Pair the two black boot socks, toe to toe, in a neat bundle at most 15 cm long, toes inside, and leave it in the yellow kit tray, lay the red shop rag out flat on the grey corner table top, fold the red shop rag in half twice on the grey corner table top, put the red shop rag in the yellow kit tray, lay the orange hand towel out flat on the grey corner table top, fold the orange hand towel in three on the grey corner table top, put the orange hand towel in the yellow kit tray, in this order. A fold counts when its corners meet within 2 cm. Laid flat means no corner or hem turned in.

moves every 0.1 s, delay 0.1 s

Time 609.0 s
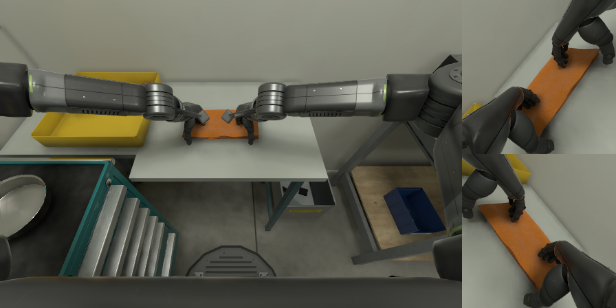C557 R513628354502600496466504594080t515500624i521594625m504594626r487594622l472595607e593555309 L472628354498600496466496406079t515500624i521406626m504406625r488406622l472405607e400544301 E500555

R482501451i500498500e493503503 L482500451
R482501450e488502505 L482501451
R483501451499500500500 L482501452m500502500
R484502453500500500500i501499501 L483502454500500500500
R488504463504500502500 L487503464504500498500
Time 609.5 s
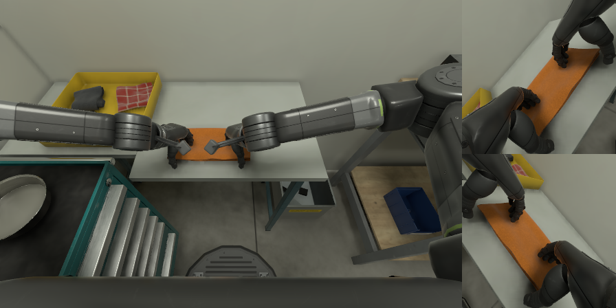C557 R504628330501600496466504594079t515500624i521593625m504594626r487594622l472595607e588557311 L463628329498600496466496406079t515500624i521406626m504406626r488406622l472405607e384547286 E500555

R492506474509500503500 L491506474509500496500
R498508485515500505500m501499500 L495508485515500495500
R500510492518499507500e499523496 L498510492518500494500
R502511495520499508500e501525495 L500510496520500493500
R502511496519500507500i500498500 L500510496519500493500
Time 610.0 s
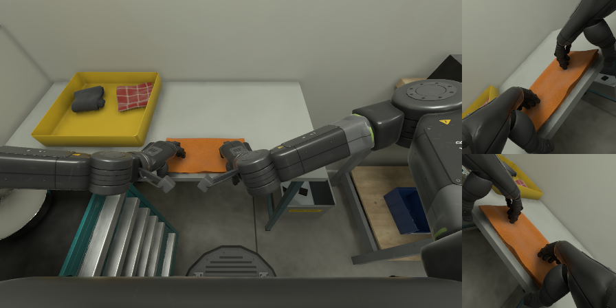C557 R501630322495599514466485593079t515500624i521594626m504594625r487594622l472595607e587565311 L460630322505599514466515407079t515500624i521407626m504406625r488406622l472405607e377556277 E500555

R501509496516500506500 L500509496516500494500e495522486
R500507497512500505500 L500507497512500495500e498515491
R501504499507500503500i500499499 L500504499507500497500i501501500
R501503499m500499499
L501501499
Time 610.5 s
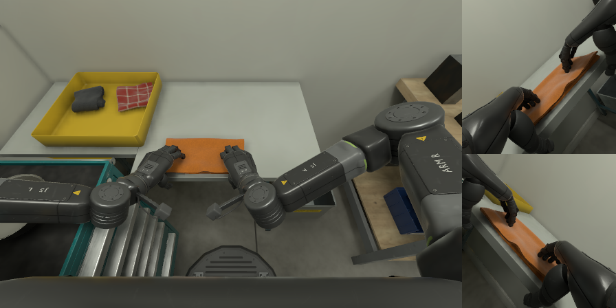C557 R501633322486591538469460586079t515500624i521594625m505594625r487594622l472595607e586574309 L460633322514592538469540414079t515500624i521406625m504406625r488406622l472405607e375565271 E500555

Rm499499500
Ri500498501 Li500501500
Rt500505500i500491501m500494501r500495500l500497501 Lt500494500i500506500m500505500r500504500l500504502
R501500499i500492501 L501500499
R500499498t500505500i500494500l500497501 L502499498t500494500r500504500
Rt500505500i500495500m500495500r500495500l500494501 L502499497t500494500i500506500m500505500r500504500l500505501
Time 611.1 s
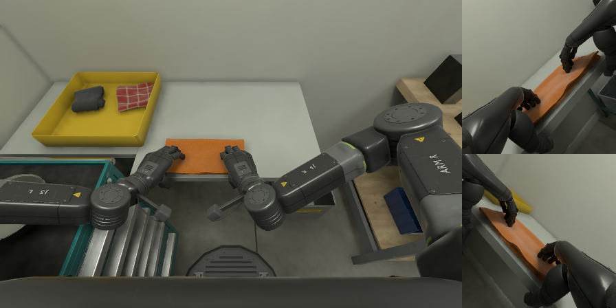C557 R501633322486591538469459586073t515503624i521590625m504591625r487591622l472592608e586575309 L460633321514591538469541414072t515496624i521409625m504408625r488409622l472408608e375565271 E500555

R500500497t500505500i500495500m500495500r500495500l500492501 L502499497t500494500i500506500m500505500r500504500l500506501
R500500497t500505500i500494500m500495500r500495500l500493501 L502499497t500495500i500506500m500505500r500504500l500505500
R500499497t500505500i500494500m500495500r500495500l500494500 L502499497t500495500i500506500m500505500r500505500l500504500
R500499497t500504500i500494500m500495500r500495500l500495500 L502499497t500496500i500506500m500505500r500505500l500504500
R500499497t500504500i500494500m500495500r500495500l500495500 L502499497t500496500i500506500m500505500r500505500l500505500
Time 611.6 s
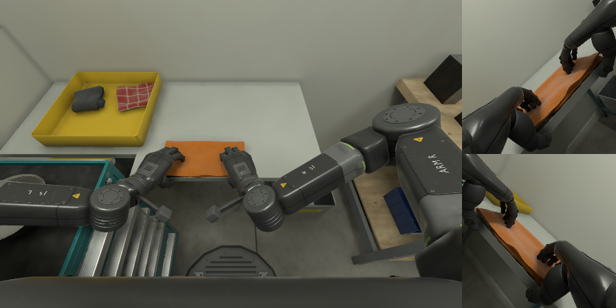C557 R500633321486591538469459586061t515510624i521585625m504586625r487585622l472583609e585575309 L460633320514591538469541414059t515488624i521415625m504414625r488414622l473416609e375565271 E500555

R500500497t500504500i500495500m500495500r500495500l500495500 L502499497t500496500i500506500m500505500r500505500l500504500
R500500497t500504500i500495500m500495500r500495500l500495500 L502499497t500496500i500505500m500505500r500505500l500504500
R500499497t500504500i500495500m500495500r500495500l500495500 L502499497i500505500m500505500r500505500l500504500
R500499497t500504500i500495500m500495500r500495500l500495500 L502499497t500497500i500505500m500505500r500505500l500504500
R500499497t500504500i500495500m500495500r500495500l500495500 L502499497t500497500i500505500m500505500r500505500l500504500
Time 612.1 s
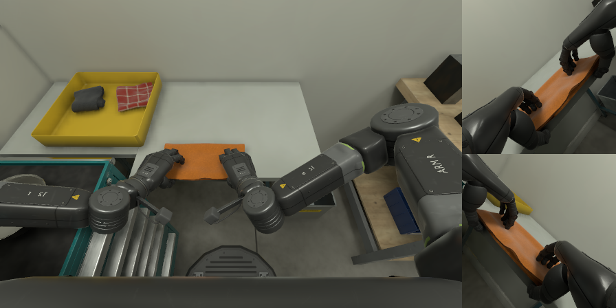C557 R500632320486591538469459586049t515516624i521580625m504580625r487579622l472575609e585575309 L461632319514591538469541414047t515483624i521421625m504420625r488421622l472423609e375565271 E500555

R500499496t500504500i500495500m500495500r500495500l500495500 L501499497t500497500i500505500m500505500r500506500l500505500
R500499496t500504500i500495500m500495500r500494500l500495500 L501498497t500497500i500505500m500505500r500506500
R501498497t500504500i500495500m500495500r500494500l500495500 L500498497t500497500i500505500m500505500r500506500l500505500
R502498497t500504500i500495500m500495500r500494500l500495500 L500497497t500497500i500505500m500505500r500506500l500505500
R502497497t500504500i500495500m500495500r500494500l501495500 L500497497t500497500i500505500m500505500r500506499l500505500
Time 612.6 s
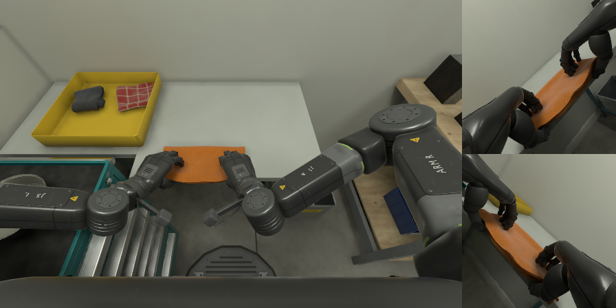C557 R500631319486591538469459586038t515522624i521574625m504574625r487571622l472567609e584575309 L461631318514591538469541414037t515479624i521427625m504427625r488429622l472430609e375565270 E500555

R502497497t500504500i500495500m500495500r500494500l501495500 L500497497t500496500i500505500m500505500r500506499l500505500
R502497497t500504500i500494500m500494500r500494499l500495500 L499497497t500496500i500506500m500505500r500506500l500506500
R503496497t500505500i500494500m500494500r500493499l500495500 L499496497t500496500i500506500m500506500l500506500
R503496497t500505500i500494500m500494500r500494499l500495500 L499496497t500496500i500506500m500506500r500505500l500506500
R503496498t500505500i500493500m500494500r500495500l500495500 L500496497t500496500i500506499m500506499r500506500l500506500
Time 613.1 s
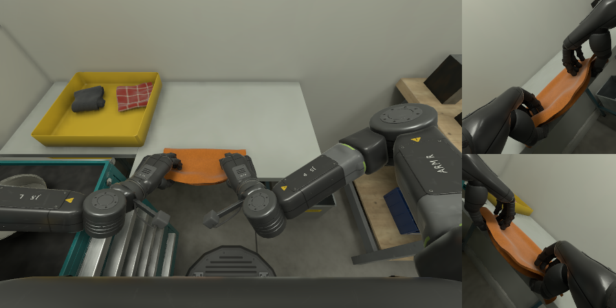C557 R500630317486591538469460586025t515527625i521567626m504567626r487563622l472559609e585575309 L461630317514591538469540414025t515474624i521434626m504433626r488437622l472438609e374565269 E500555

R502497498t500505500i500493500m500494500r500495500l500495500e499496502 L500496497t500496500i500507499m500506499r500506500l500506500
R502496498t499505500i500493499m500493499r500495500l500495500 L500496497t500495500i500506500m500506500r500506500l501506500
R502496497t499505500i500493499m500493499r500495500l500495500 L500496498t500495500m500505500r500506499l501506500
R502496497t500506499i500493499m500493499r500495500 L500496498t500495500i500505500m500505500r500506500l501505500
R502497497t500506500m500494500r500495500 L500497498t499495500i500506500m500506500r500505500
